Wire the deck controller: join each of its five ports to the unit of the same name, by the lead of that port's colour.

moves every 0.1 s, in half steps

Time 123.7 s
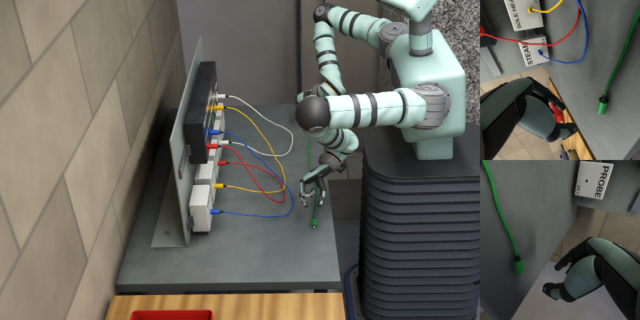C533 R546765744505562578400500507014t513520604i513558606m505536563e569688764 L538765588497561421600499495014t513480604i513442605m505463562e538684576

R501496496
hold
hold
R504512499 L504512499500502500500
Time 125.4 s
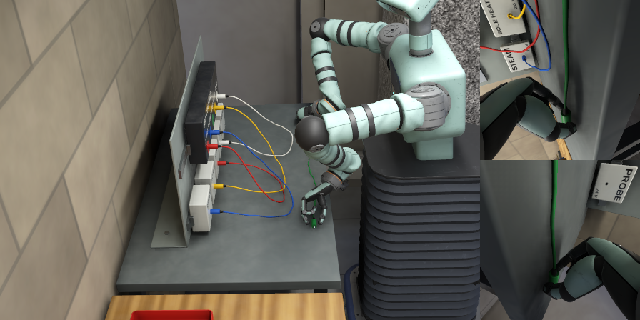C533 R546780744505561579400500507011t513522604i513556606m505536563e565701761 L538781588494561421600500492012t513477604i513444605m505463562e537699577

Ri500494500 Lt500493499i500506499
Rt500504500i501493500 Lt500499500i499500500
Ri500497500 Lt500497499i500504499
Rt501509496i502487495m500500499 Lt501485495i502515495m500500498
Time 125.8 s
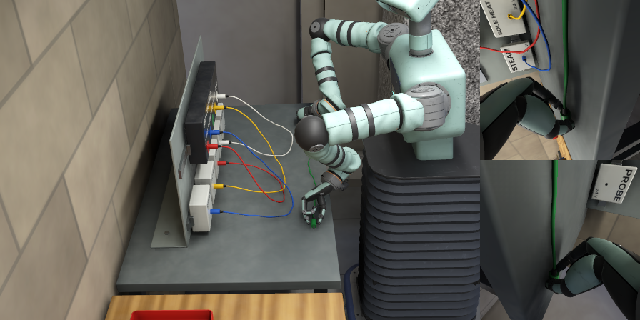C533 R546780744505561579400500507004t513527605i513552606m505536563e565701760 L538781588494561421600500492005t513473604i513448605m506463562e537699577

Rt502521491i503479490m500500497 Lt503475490i505525489m500500497
Rt503526488i505475487 Lt503473488i505526487
Rt503527487i503475487m500500497 Lm500500497
R504502497t505526488m500500497 L502496500
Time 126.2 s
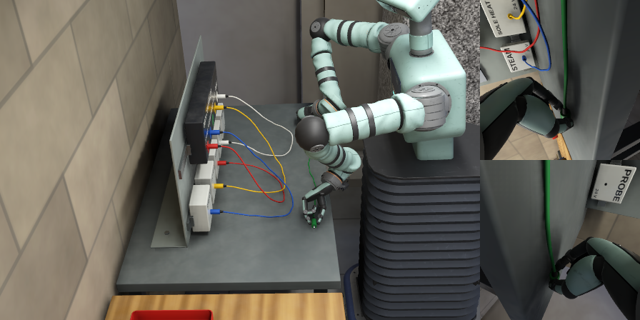C533 R546780744505561579400500507001t508530603i515549605m505536559e565701760 L538781588494561421600500492002t512471604i514450605m506463559e537699577

R503484494500494498500t508525488i503474486 L505482505500506500500t504474488m500500497
R506466487500486500500m500500497e501472504 L508466511500512500500i505526487
R510452483500478500500 L509450521500520500500
R505446477500472500500 L508440529500528500500m500500498
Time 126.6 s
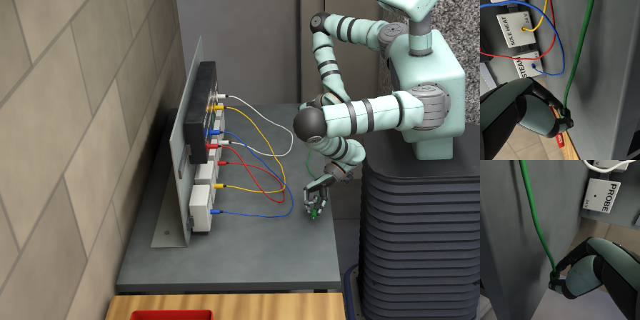C533 R547773741496561579400500494001t509529603i513549605m506537556e565696762 L539773592485562423598499480002t512471604i513450605m506463556e536694579

R489458477500468500500t508526488m500500498e516470516 L500442540500532502500e500462502
R473474480500466500500e518476516 L488448548500534502500
R463482483500464500500e525480521 L479454553500534500500m500500498
R461482483500462500500m500501498e534484526 L473458556500536500500
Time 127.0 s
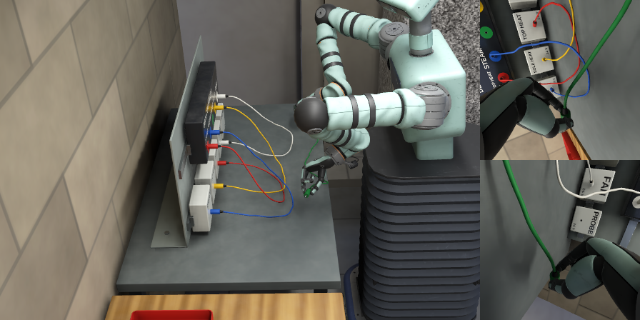C533 R539768736475561575405501468001t509529603i513549605m506537555e570690765 L535762603465562430590500455002t512471604i513450605m506463554e537687578

R466480485500462500500e538480527 L470458559500536500500
R470478486500462500500e542480526 L472460560500536500500
R472474486498462502500e546476528 L472458558500538502500
R474472485498462502500e544470524 L473456556500538502500
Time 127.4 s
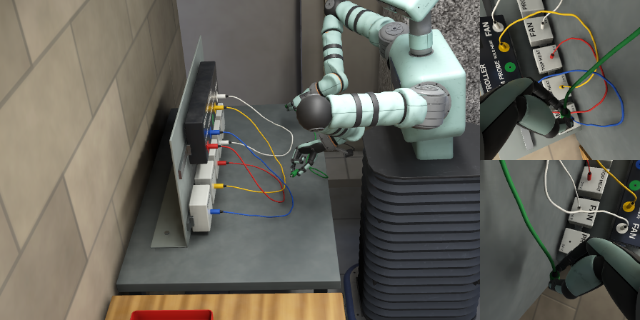C533 R532763733455561565418500443002t509529603i513549605m506538553e579686771 L527753617447561441574500433002t512471604i513450605m506463553e538683574

R478470485500462500500e543470520 L475456556502536500500
R479468483500462500500e547478520 L477456552502536500500
R483466480498462500500t506526488i505474486 L481452549500538500500
R483468480498464500500 L480452547500538500500
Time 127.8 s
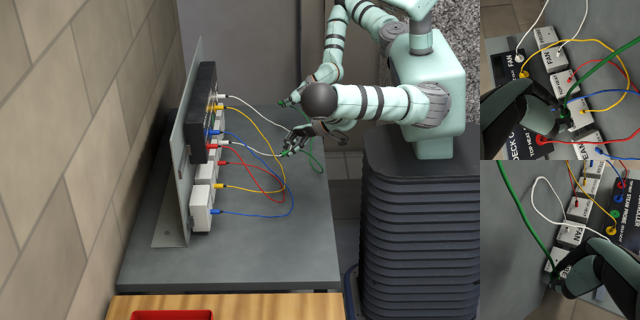C533 R526756729438562549437500422001t508529603i514549605m506538553e589680776 L522743629433561458553499415002t512471604i513450605m506463553e541673571

R475476483500464500500 L475456550502536500500
R466484485500462500500 L467458553502536500500e517464492
R458488486498462500500e508500503 L461460552500536500500e517464492
R454492486498464500500e498508500 L456462550500536500500e515470490
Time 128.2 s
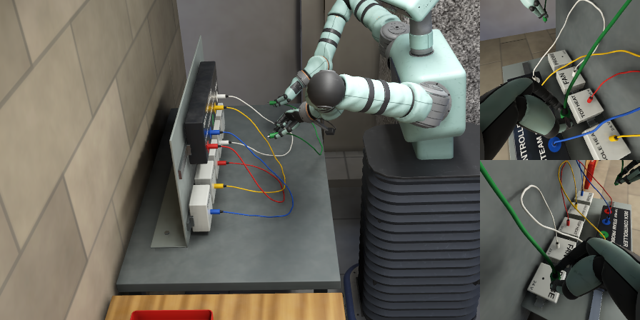C533 R518754725427561530462500408001t506529603i514549605m506538553e593677777 L514735642424561478528499404002t512471604i513450605m506463553e544664569

R454498488500466500500 L454466549502534500500e511480490
R452504488500470500500 L451468543502530500500e506488499
R446516489500474498500 L446476534502524500500e501496506
R442524492500478500500 L441482528502520500500e497500508
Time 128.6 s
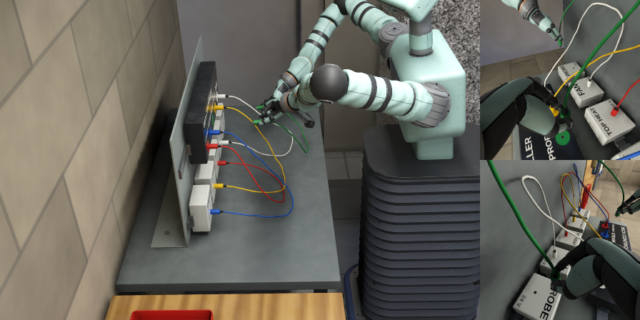C533 R505757723423562514483500401001t506530603i514548605m506538553e588681776 L502729652421562494507500400002t512471604i513450605m506463553e546661569

R441532494500484500500 L440490520502516500500e494506513
R441538496498488500500t510526489 L441494514500512500500
R443540496498490500500 L443496510500510500500t505474487i505525487m500499499
R447538499500492502500 L447496509502508502500
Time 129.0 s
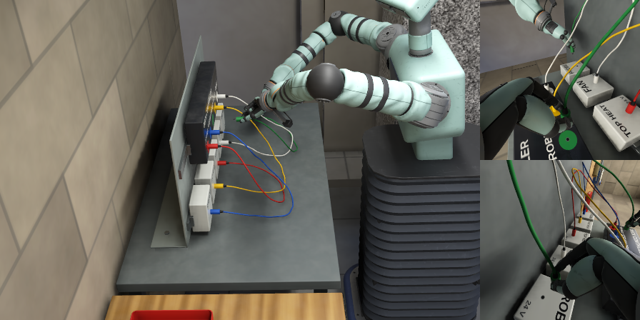C533 R492766722422562506492500400001t506530603i514548605m506538553e584701775 L488729656421562502498500400002t513471604i513450605m506462553e545661572

R458530500500494502500 L456496506502506502500
R471520498 L470496504500506500500
R485508496 L486496502
hold
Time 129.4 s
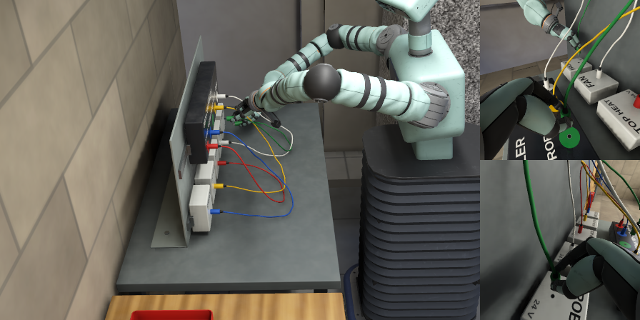C533 R486770722422562504494500400001t506530603i514548605m506538553e581712772 L482728657421562504494500400002t513471604i513450605m506462553e544663575

Rt511526488
hold
hold
R502496498500498500500
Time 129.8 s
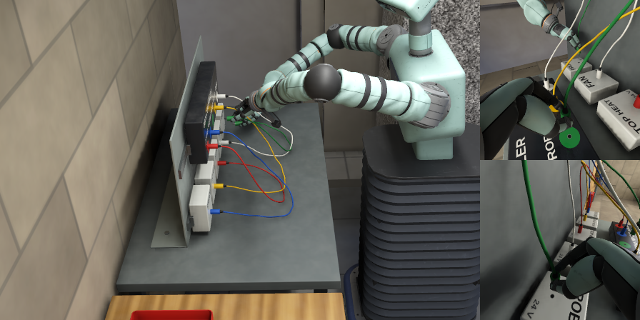C533 R486770722421562504494500400001t506529603i514548605m506538553e581712772 L483728657421562504495500400002t513471604i513450605m506462553e543663575

Rt510522491i503478489m500500499
Rt510520493i503481491
Rt510518494i502483492
Rt509517494i502484493
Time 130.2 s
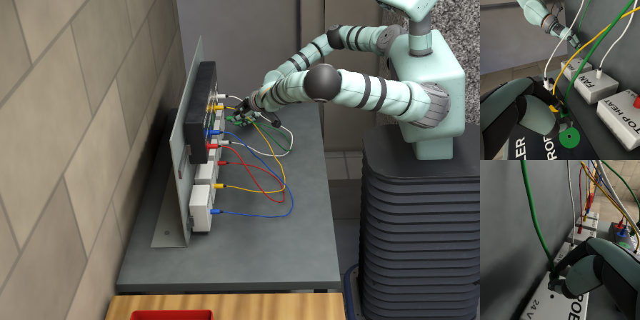C533 R486770722422562504495500400002t510528604i515549605m506538552e581712771 L483728657421562504495500400002t513471604i513450605m506462553e543663575

Rt506517494i502485494
Rt504516494i500486494
Rt504515495
hold
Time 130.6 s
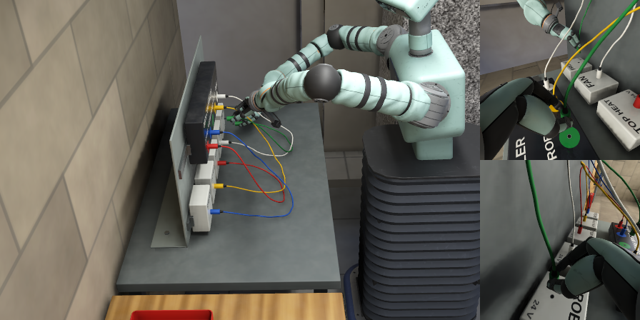C533 R486770722422562504495500400003t511528604i513550605m506538552e581712771 L482728657421562504495500400002t513471604i513450605m506462553e543663575

Rt503514495
hold
R495496497500502500500t502517494i503483493 L495498497t504477490i504523489
R487496496500504500500 L486498498t504479491i504522490
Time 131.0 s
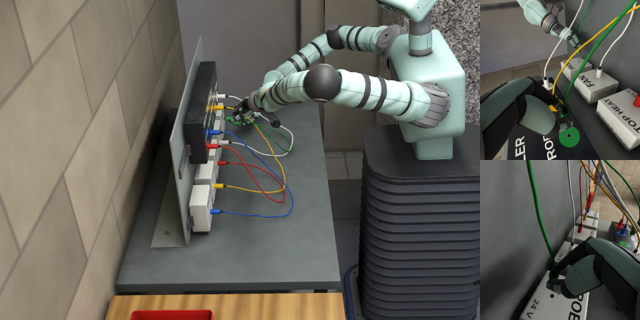C533 R485770722422562504494499400003t511528604i514549605m506538552e581712771 L481729657421562504495500400003t513471604i514450605m506462553e543663575

R479496497500504500500 L478498499500502498500t504480492i504520491
R475496497500504500500t502518494 L476498499t503481492i503519491
R480496499 L478498499t502482493i503519492
R484496498 L482498499i503518492
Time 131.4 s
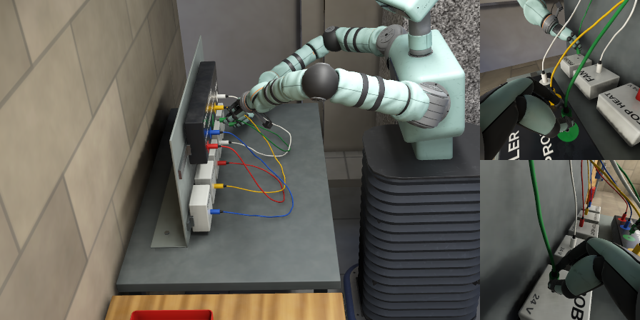C533 R480770722422562506492499400002t509529604i515549605m506538552e577713769 L476729657422562505494500400002t514471604i521450605m506462552e543664578

R486496498 L486496498t501483494
R488494498 L490496497t505484494i495519491
R492494497 L492496499i501518492
R494496499 L494498499i503517493
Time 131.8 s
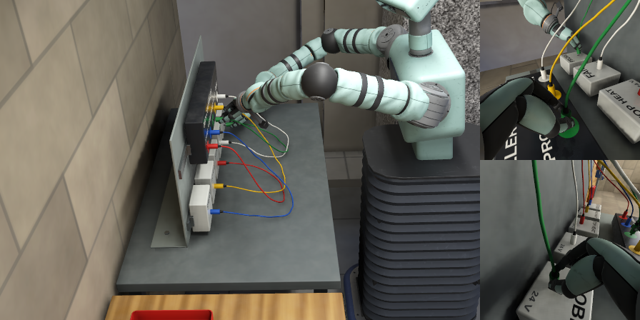C533 R478770722422562506492499400002t509529604i515549605m506538552e575714767 L473729657422562505494500400003t515472604i513450605m506462552e542664580

R492496499502502500500 L492498497
R488498500 L489500495
R486498500 L489500495
L489500495t500483494
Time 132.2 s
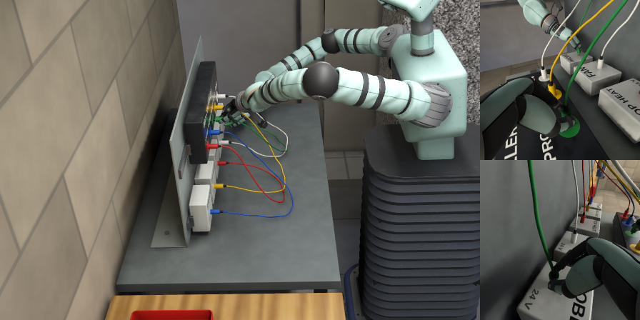C533 R477770723422563507491500400002t509528604i516549605m506538552e574714766 L473729658422562505493500400003t517471604i513450605m506462552e542665581

hold
hold
hold
R492496497t504517494i501486494 Lt498484494
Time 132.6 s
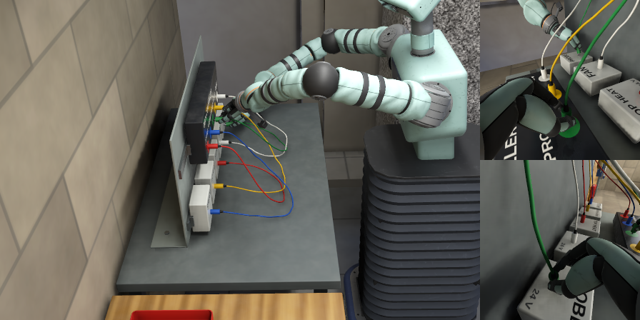C533 R477770723422563507491500400002t509528604i516548605m506538552e574714766 L473729658422562505493500400003t517471604i513450605m506462552e542665581

R495496497t503516494i500487494
R498498498t503515495i500488495
R504498497500502500500i500489496
R516494500500504500500t504515495 Lt498484494
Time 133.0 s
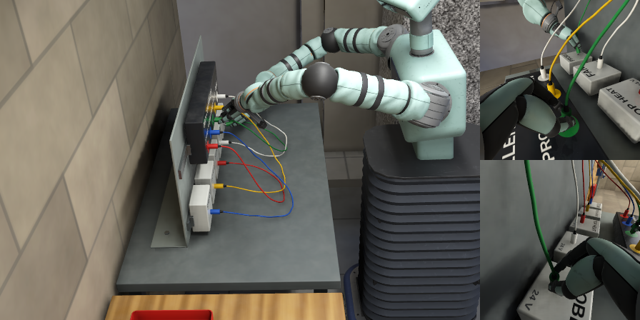C533 R478770722422563507490500400003t507527604i515548605m506538552e575713767 L472729658422563505493500400003t516471604i513450605m506462552e542665581

R531492502500506500500
R541492502500508500500
R545494502500512500500t504512496
R543498506500522500500
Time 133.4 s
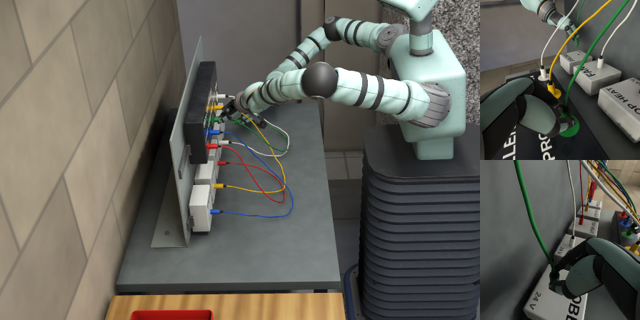C533 R487769724423562514482499402002t508528603i515549605m506538552e577704771 L472729658422562505493500400003t515471604i513450605m506462552e542665580

R538500515500530500500
R534502524500534500500
R530508526502536500500
R526508525502538500500
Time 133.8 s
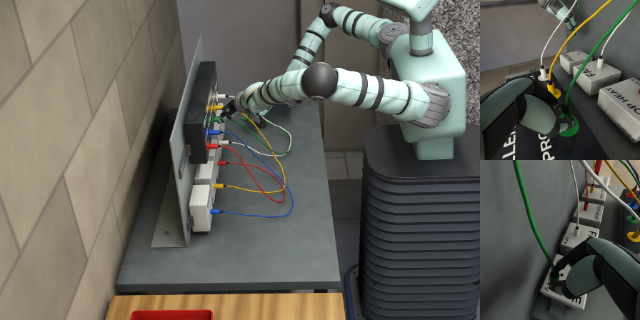C533 R494770730429562533457499410002t508528603i515549605m506538552e574690769 L472729658422562505493500400003t515471604i513450605m506462552e542665580

R521508523502538500500
R521508521502536500500
R519508520502536500500 Lt497484494
R519510520500536500500e486508490
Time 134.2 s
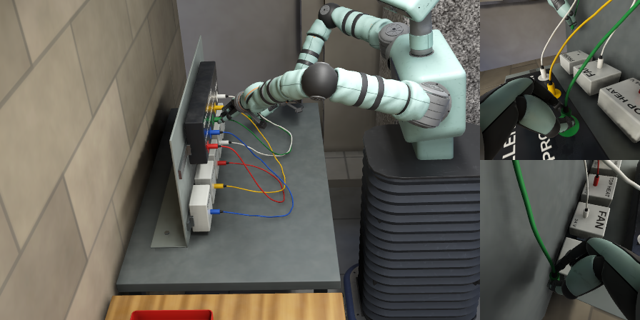C533 R499773735441562552434499425002t508528603i515549605m506538552e573690768 L472729658422562505493500400003t515471604i513450605m506462552e542665581

R519512518500534500500e486514490
R514518512502524500500t505512496i500488495
R509522509502516500500
R505522503
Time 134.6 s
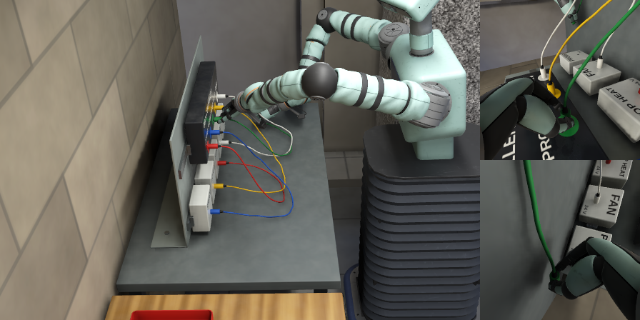C533 R502777739450561561422500437003t508528604i514549605m506538552e571694767 L472729657422562505493500400003t514471604i513450605m506462552e542665581

R502522500
R500514498
hold
hold
hold
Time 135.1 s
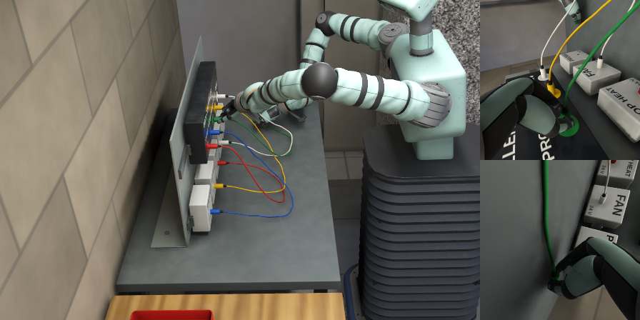C533 R502780739450561561422500437003t509528604i513549605m506538552e570697766 L472729657422562505493500400003t514471604i513450605m506462552e542665581

Rt501507498i501494498 Lt499477490i504524488
Rt499500500i500499500 Lt500476489i505525487
Rt500499500i500501500
Rt501498500i500501500
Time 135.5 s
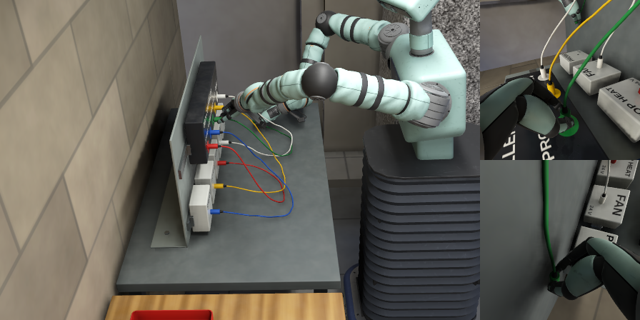C533 R502780739450561561422500437005t508526604i513551605m506538552e570697766 L472729657422563505493500400003t514471604i513450605m506462552e542665581

Rt501498500i500502500
Rt501498500i500503500
Rt502494500i500508500m500499504
hold
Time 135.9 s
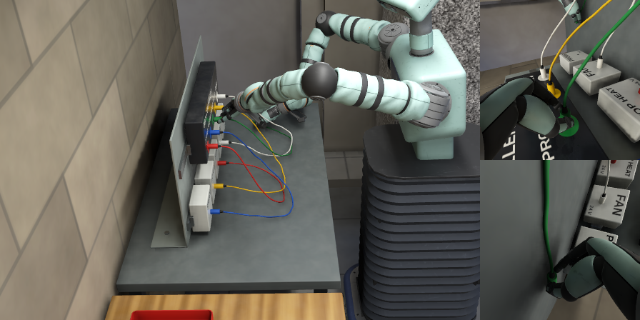C533 R502780739450561561422500437011t510522604i513555605m506537554e570697766 L472729657422562505493500400003t514471604i513450605m506462552e542665581

Rt502496500m500499507
Rt502498500m500499506
Rm500500505
Rm500501503
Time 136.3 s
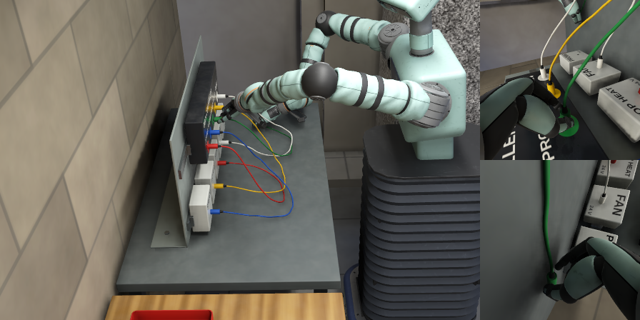C533 R502780739450561561422500437015t512519604i513559605m506536561e570697766 L472729657422562505493500400003t514471604i513450605m506462552e542665581

hold
Rm500500501 L492498497
R502490498 L490498497
R500474498 L487496496
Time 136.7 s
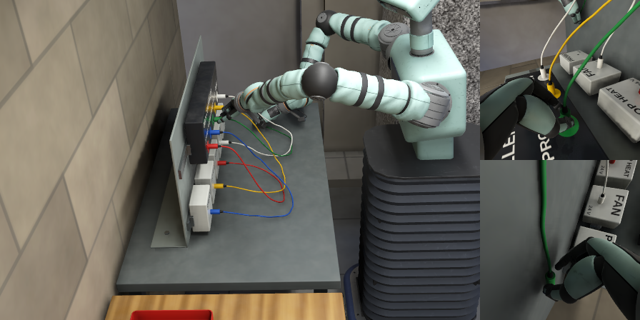C533 R502779739450561561422500437016t512519604i513559605m506536562e571696766 L472729658422563505493500400003t514471604i513450605m506462552e542665581

R498456500 L483496494
R498442500500500498500e511458507 L481498495
R498440498e511454505 L481500495
R498452498
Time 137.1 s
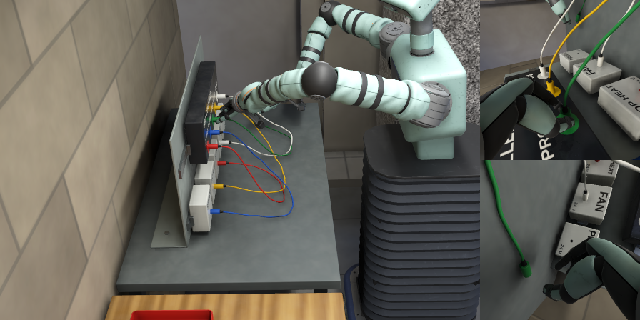C533 R502767739451562561422500437016t512519604i513559605m506536562e573688768 L471729658422563505493500400003t515471604i513450604m506462552e542665582

R500470498 Lt502475488i505524488
R500488498
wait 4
R498498498
hold
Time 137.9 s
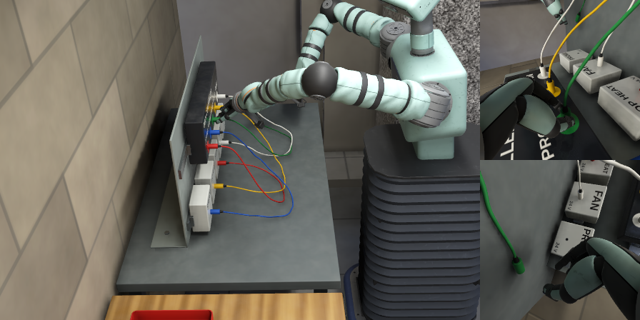C533 R502765739451562561422500437016t512519604i513559605m506536562e574686768 L471729658422563505493500400002t515471604i513450604m506462552e541665582

R498498498 Lt500476489
hold
hold
R500514498500494500500t500501500i499499500 L491498495t500481493i504519492
R502530500500488500500t501505499i500495499 L495498497t500493498i501507498
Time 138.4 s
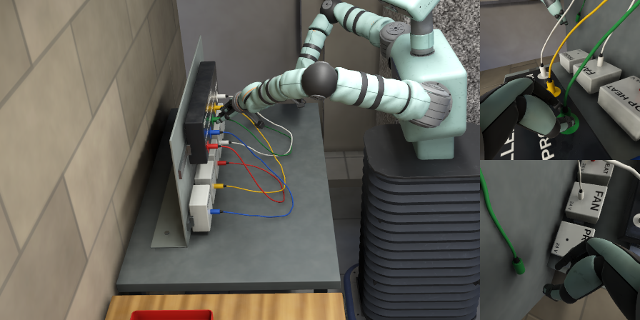C533 R501766739450562560423500436016t512519604i513559605m506536562e574686768 L471729658422563505493500400003t515471604i513450605m506462552e541665582

R502540502500486500500t500501500i499499500 L497498496500500500500t500501500i500499500
R502546502500484500500t501506499i501494499 L499498496t500501500
R504540499500488500500t500498501i500502501e496524499 Lt500502500i500498500
R506528497500494500500e491518495 L502496498t500502500i500499500
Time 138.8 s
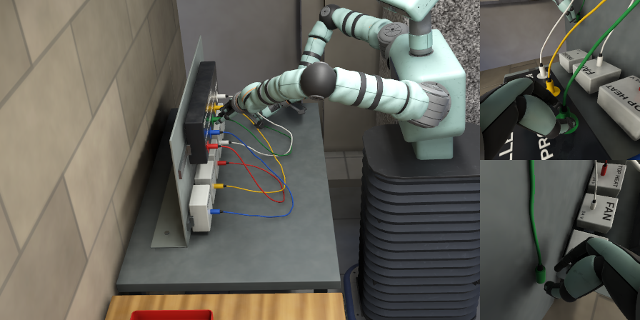C533 R501776739444562555430500428010t513523603i513555605m506536562e574692769 L470729657422563505493500400006t515473604i513448605m506462552e542665581

R504520497e491520493 Lt500503500i500498500
R504518497e493518495
R504508499e495510497 Lt500501500
Re495508497 Lt499502500m500501503
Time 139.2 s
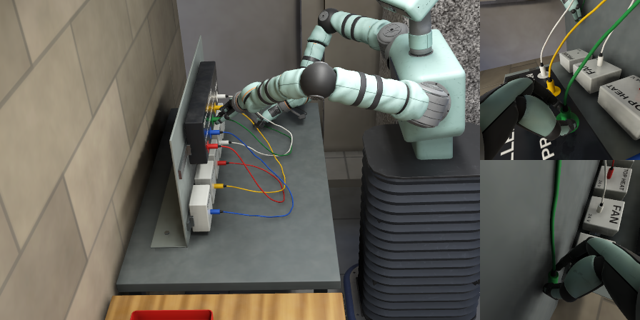C533 R502781739443562554431500428014t513520604i513558606m506536562e573695768 L470729657422563505493500400009t515476604i513446605m506462552e542664581

Li500499500m500501506
Lt498502500i500498500m500501507
Lm500500504
Lm499499503
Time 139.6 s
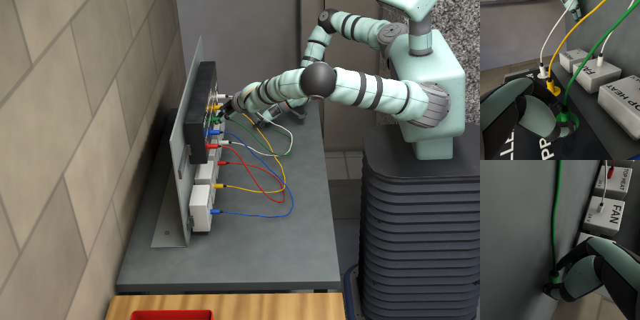C533 R502781739443562555431500428014t513520604i513559606m506536562e573695768 L470729657422563505493500400011t514477604i513444605m506463559e542664581

Ri500500499 L504496497m499500502
R504494499 L506496497
Lm500500502
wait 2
R502498498t500506500i500496501 Lm500500501
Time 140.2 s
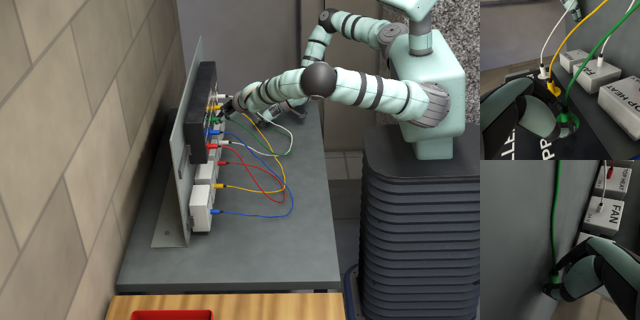C533 R502780740443562554431500428015t513520604i513558605m506536562e574695769 L471729657422563505493500400012t513477604i513444605m505463561e542664581

Rt500511500i500491501
Ri500490500
Rt501507498i501494498
Rt501514495i502487495m500500498
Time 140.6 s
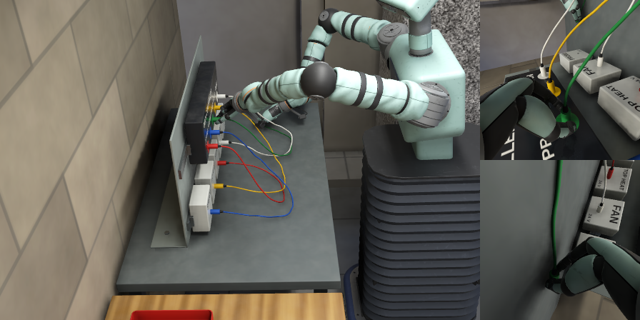C533 R502781740443562554431500428004t513528605i513552606m506536562e574695769 L471729657422563505493500400012t513477604i513444605m505463562e542664581

Rt503522491i504480491m500500497
Rt503522491i504479491
Rt502521491m500500497
Rm500500497
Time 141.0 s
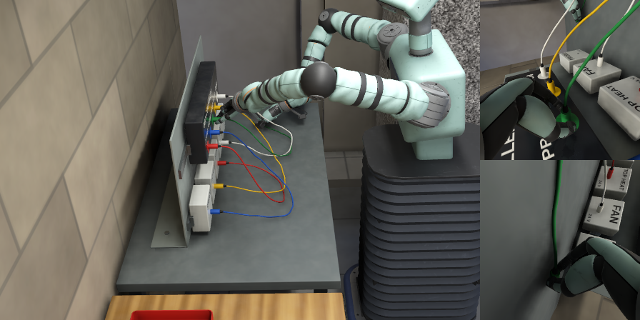C533 R502781740443562554431500428001t513530604i513551605m506536559e574695769 L471729657422563505493500400012t513477604i513444605m505463562e542664581

hold
Rm500500497
hold
hold
Rm500500498
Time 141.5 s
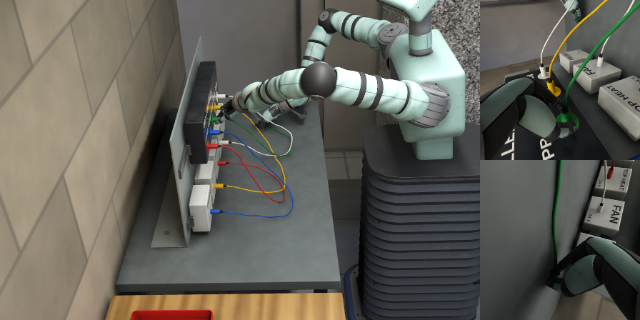C533 R502781740443562554431500428001t513530604i513551605m506536555e574695769 L471729657422563505493500400012t513477604i513444605m505463562e542664581

R504488497500496502500
R505474493500490502500
R502460488500484500500m500501499
R502450484500476500500
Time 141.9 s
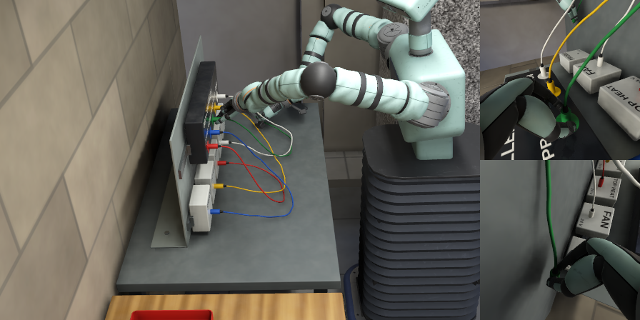C533 R502775738438562549438500422001t513530604i513551605m506537553e576692770 L471729657422563505493500400012t513477604i513444605m505463562e542664581

R499456476500470500500e513468506
R492468471500466500500e506480503
R486480470500464500500e502498502
R483486468500464500500e502508502
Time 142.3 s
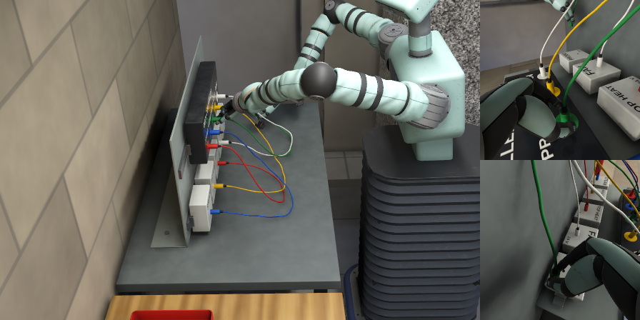C533 R499769731428562531460500408001t513530604i513551605m506537553e579687772 L471729657422563505493500400012t513477604i513444605m505463562e542664581

R483490468500464502500e502518502
R483492466498464502500e503536504
R482496470498468500500e507552507
R477498479502478500500e509566507
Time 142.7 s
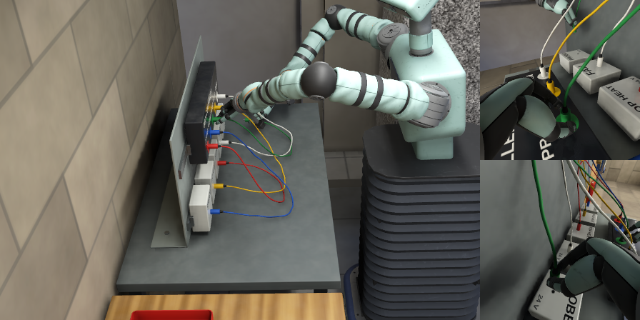C533 R494768725422562512484499401001t513530604i513551605m506537553e580694773 L471729657422563505493500400012t513477604i513444605m505463562e542664581

R475500481502486500500e525598509
R478500487500488502500e531608504
R479496497500490502500e519586493
R477496491498490502500
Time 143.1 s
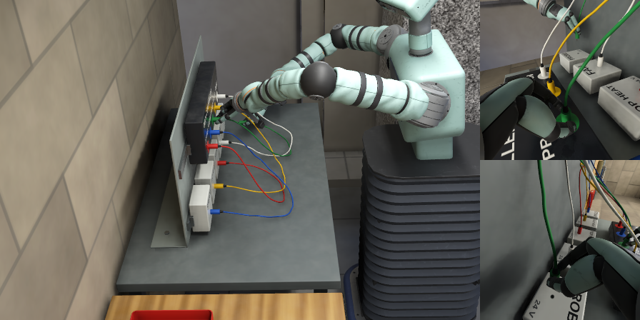C533 R489770723422562506492500400001t513530604i513551605m506537553e585713773 L471729657422563505493500400012t513477604i513444605m505463562e542664581

R477498491500492502500
R485498494500496502500
R495496497
hold
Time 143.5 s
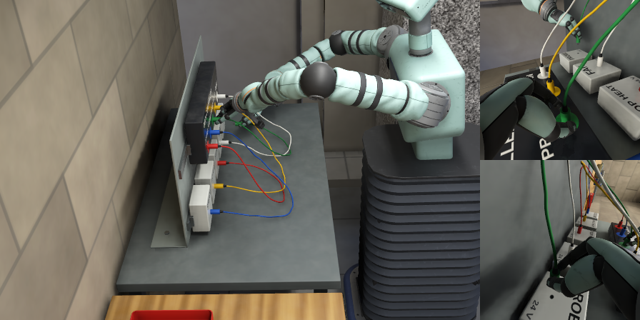C533 R486770722421561504495499400001t513530604i513551605m506537553e584718771 L471729657422563505493500400012t513477604i513444605m505463562e542664581

hold
R492496497
R480496499500498502500
R476496501500496502500
